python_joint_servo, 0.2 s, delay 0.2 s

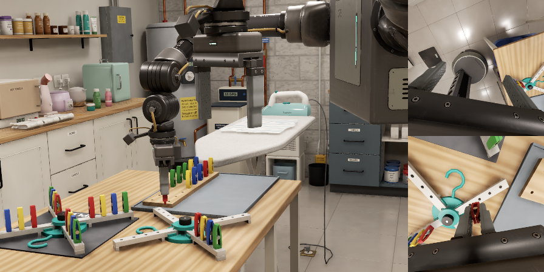R joints 93 25 -121 92 -60 2 -32, 539 -222 96, 1 0 -100, 17 -99 0, 15. L joints 137 48 -120 136 -73 25 -149, 383 310 355, 0 0 -100, 60 -80 0, 110. Torso joints 838. Base. Camera 400 1124 469, 2 -98 -17, -100 -2 -3
right.servo_j([1.624, 0.428, -2.111, 1.604, -1.050, 0.027, -0.566])
right.gripper.move(0.015)
left.servo_j([2.386, 0.834, -2.099, 2.371, -1.269, 0.442, -2.609])
left.gripper.move(0.110)
torso.move(0.838)
base.move(0.000, 0.000, 0.000)

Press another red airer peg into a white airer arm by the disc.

right.servo_j([1.614, 0.187, -2.124, 1.483, -1.030, 0.085, -0.704])
right.gripper.move(0.000)
left.servo_j([2.386, 0.833, -2.098, 2.371, -1.268, 0.443, -2.608])
